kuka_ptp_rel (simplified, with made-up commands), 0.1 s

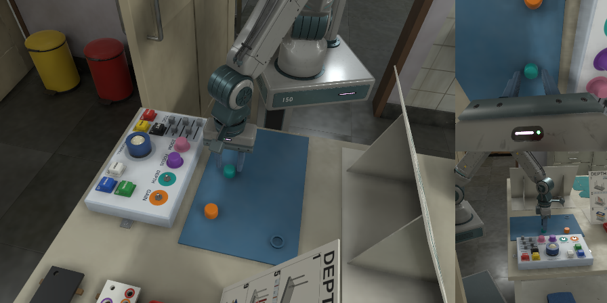R joints 16 35 -28 108 24 43 -36, 442 -300 39, 0 1 -100, -38 -92 -1, 41. Torso joints 477. Camera 959 -401 645, -67 12 -73, 17 99 1

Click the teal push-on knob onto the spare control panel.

PTP_REL {A1 0.46, A2 0.68, A3 0.47, A4 0.02, A5 0.39, A6 -0.69, A7 -0.37}
